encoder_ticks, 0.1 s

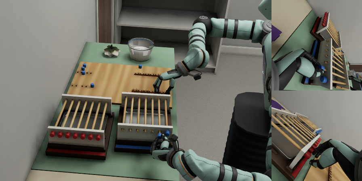R joints 97 25 -76 103 63 -88 119, 501 135 89, 17 23 -96, 94 26 23, 14, tips 13 26 105, 20 53 105, 6 53 105. L joints 3 53 28 97 134 -85 91, 457 410 87, 21 -98 0, -73 -15 67, 5, tips 13 -26 104, 14 -49 105, 6 -38 53. Torso joints 194. Base. Camera 337 1357 890, 18 -82 -54, -97 -25 4
3156,2329,1178,3217,2760,1052,3407,14,13,26,105,20,53,105,6,53,105,2080,2648,2370,3146,3576,1079,3081,5,13,-26,104,14,-49,105,6,-38,53,194,0,0,2048

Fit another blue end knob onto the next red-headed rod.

3154,2329,1177,3213,2758,1056,3403,14,13,26,105,20,53,105,6,53,105,2084,2631,2366,3159,3555,1087,3093,0,14,-38,101,15,-39,101,6,-37,53,196,0,0,2048
